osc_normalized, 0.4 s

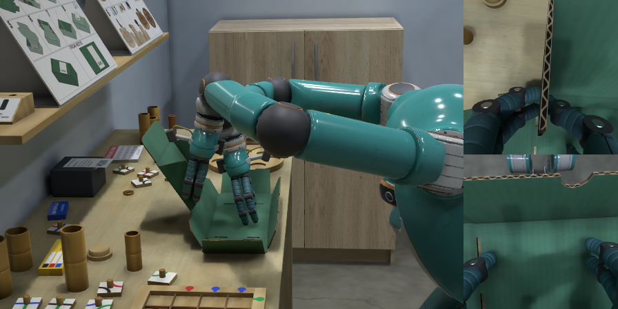R 467 -31 20, -25 4 -97, 0 100 4, 101, tips 0 -60 145, 12 58 147, -12 59 147. L 585 93 104, 26 1 -97, 0 -100 -1, 0, tips 0 8 145, 12 -6 145, -12 -7 146. Base. Camera 367 1558 635, 8 -95 -29, -100 -8 -3

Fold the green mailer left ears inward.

[-0.001, -0.004, 0.000, 0.000, -0.009, 0.007, -0.36, 0.000, 0.006, 0.006, 0.000, 0.000, 0.000, 0.000, 0.000, 0.000, -0.177, 0.001, 0.013, 0.001, -0.448, 0.007, 1.00, 0.000, 0.000, 0.000, 0.000, 0.000, 0.000, 0.000, 0.000, 0.000, 0.000, 0.000, 0.000]
